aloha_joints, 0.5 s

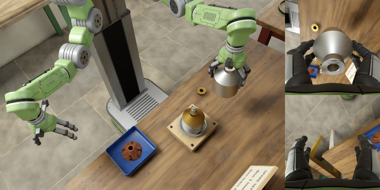R joints 59 -13 74 54 115 154 2, 299 -556 158, 0 0 -100, 59 81 0, 126, tips 18 -74 147, 18 74 147, -18 74 147, -18 -74 147. L joints -13 29 52 30 121 146 -32, 620 75 221, 0 0 -100, 97 24 0, 91, tips 19 55 147, 18 -52 147, -18 -52 146, -18 54 146. Torso joints 762. Base. Camera 889 -472 943, -50 29 -81, 66 74 -14
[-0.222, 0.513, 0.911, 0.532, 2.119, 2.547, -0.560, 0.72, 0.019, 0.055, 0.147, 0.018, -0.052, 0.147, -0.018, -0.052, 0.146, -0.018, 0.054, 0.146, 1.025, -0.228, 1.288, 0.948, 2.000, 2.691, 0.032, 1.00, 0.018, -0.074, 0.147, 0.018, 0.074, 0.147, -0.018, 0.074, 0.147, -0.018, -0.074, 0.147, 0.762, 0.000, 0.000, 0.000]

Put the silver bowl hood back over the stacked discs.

[-0.427, 0.742, 0.802, 0.410, 2.130, 2.539, -0.538, 0.60, 0.019, 0.030, 0.146, 0.018, -0.014, 0.142, -0.018, -0.013, 0.141, -0.018, 0.014, 0.141, 1.025, -0.230, 1.286, 0.952, 2.002, 2.690, 0.034, 1.00, 0.018, -0.074, 0.147, 0.018, 0.074, 0.147, -0.018, 0.074, 0.147, -0.018, -0.074, 0.147, 0.763, 0.000, 0.000, 0.000]
